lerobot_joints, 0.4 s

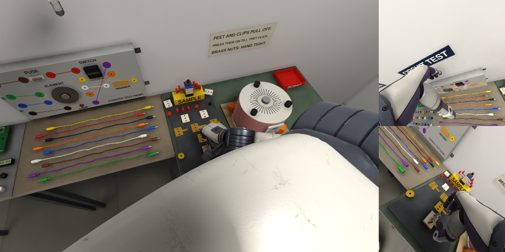R joints -32 51 -19 131 -3 -55 57, 308 -266 859, -1 1 -100, 100 -3 -1, 26, tips 16 19 106, 16 75 108, 6 43 73, -10 41 63, -21 40 57. L joints 99 7 -69 76 59 -98 61, 623 -35 1322, 0 0 -100, -100 0 0, 96, tips 15 12 123, 21 -106 124, 4 -106 125, -13 -107 122, -28 -104 102. Torso joints 827. Base. Head -34 60. Camera 104 -37 1521, 41 -28 -87, -56 -83 0
{"right_j1.pos": -31.9, "right_j2.pos": 50.6, "right_j3.pos": -18.9, "right_j4.pos": 131.1, "right_j5.pos": -2.7, "right_j6.pos": -55.0, "right_j7.pos": 56.7, "right_grip.pos": 27, "right_thumb_x.pos": 16.2, "right_thumb_y.pos": 18.6, "right_thumb_z.pos": 106.2, "right_index_x.pos": 16.2, "right_index_y.pos": 75.2, "right_index_z.pos": 107.8, "right_middle_x.pos": 6.2, "right_middle_y.pos": 43.4, "right_middle_z.pos": 73.3, "right_ring_x.pos": -10.1, "right_ring_y.pos": 40.8, "right_ring_z.pos": 63.1, "right_little_x.pos": -21.5, "right_little_y.pos": 39.6, "right_little_z.pos": 57.3, "left_j1.pos": 99.3, "left_j2.pos": 7.4, "left_j3.pos": -69.4, "left_j4.pos": 75.6, "left_j5.pos": 59.0, "left_j6.pos": -97.7, "left_j7.pos": 61.1, "left_grip.pos": 100, "left_thumb_x.pos": 15.1, "left_thumb_y.pos": 12.0, "left_thumb_z.pos": 123.1, "left_index_x.pos": 21.1, "left_index_y.pos": -105.7, "left_index_z.pos": 124.2, "left_middle_x.pos": 4.0, "left_middle_y.pos": -106.2, "left_middle_z.pos": 125.3, "left_ring_x.pos": -12.5, "left_ring_y.pos": -106.9, "left_ring_z.pos": 121.5, "left_little_x.pos": -28.1, "left_little_y.pos": -104.4, "left_little_z.pos": 102.2, "t1.pos": 826.8, "forward.pos": 0.0, "left.pos": 0.0, "turn_left.pos": 0.0, "pan.pos": -34.1, "tilt.pos": 60.3}

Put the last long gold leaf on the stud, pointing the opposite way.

{"right_j1.pos": -14.2, "right_j2.pos": 72.7, "right_j3.pos": -33.8, "right_j4.pos": 125.2, "right_j5.pos": 27.7, "right_j6.pos": -30.5, "right_j7.pos": 27.5, "right_grip.pos": 27, "right_thumb_x.pos": 15.8, "right_thumb_y.pos": 19.1, "right_thumb_z.pos": 106.3, "right_index_x.pos": 16.1, "right_index_y.pos": 75.1, "right_index_z.pos": 107.7, "right_middle_x.pos": 6.2, "right_middle_y.pos": 43.1, "right_middle_z.pos": 74.8, "right_ring_x.pos": -10.1, "right_ring_y.pos": 40.8, "right_ring_z.pos": 65.2, "right_little_x.pos": -21.4, "right_little_y.pos": 39.5, "right_little_z.pos": 59.1, "left_j1.pos": 99.3, "left_j2.pos": 7.4, "left_j3.pos": -69.3, "left_j4.pos": 75.8, "left_j5.pos": 59.0, "left_j6.pos": -97.8, "left_j7.pos": 61.1, "left_grip.pos": 100, "left_thumb_x.pos": 15.1, "left_thumb_y.pos": 12.0, "left_thumb_z.pos": 123.1, "left_index_x.pos": 21.1, "left_index_y.pos": -105.7, "left_index_z.pos": 124.2, "left_middle_x.pos": 4.0, "left_middle_y.pos": -106.2, "left_middle_z.pos": 125.3, "left_ring_x.pos": -12.5, "left_ring_y.pos": -106.9, "left_ring_z.pos": 121.5, "left_little_x.pos": -28.1, "left_little_y.pos": -104.4, "left_little_z.pos": 102.2, "t1.pos": 826.7, "forward.pos": 0.0, "left.pos": 0.1, "turn_left.pos": 0.0, "pan.pos": -34.2, "tilt.pos": 60.2}
